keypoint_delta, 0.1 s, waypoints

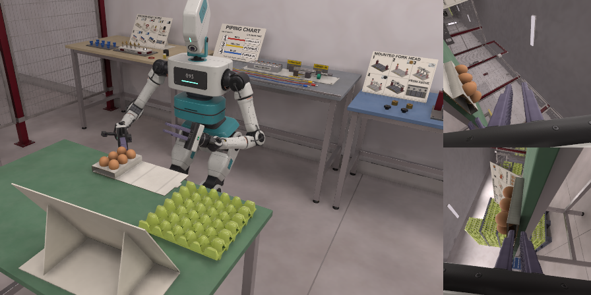R -419 810 1551, 31 -1 -95, 0 100 -1, 13. L -217 678 1536, -82 -45 -35, 30 -86 41, 20. Base. Camera 1613, 2 45 89, 100 -4 0

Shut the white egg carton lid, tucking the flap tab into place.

R499499500502502501501502501 L496483489526567400555575412 B500500500
